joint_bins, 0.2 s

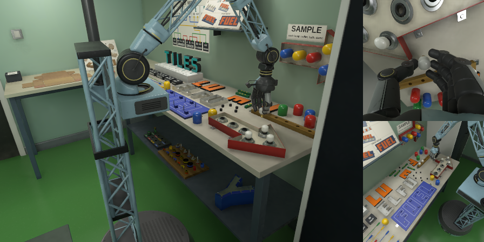R joints 10 40 1 107 -2 33 -81, 699 -97 119, 1 0 -100, 26 96 0, 27, tips 0 -24 176, 30 20 177, 0 26 179, -30 18 177. Torso joints 700. Camera -162 -1074 630, 34 84 -42, 92 -39 -4

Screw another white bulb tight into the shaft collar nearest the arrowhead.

144 121 143 145 110 120 69 19 128 126 129 128 129 128 128 129 128 128 129 128 128
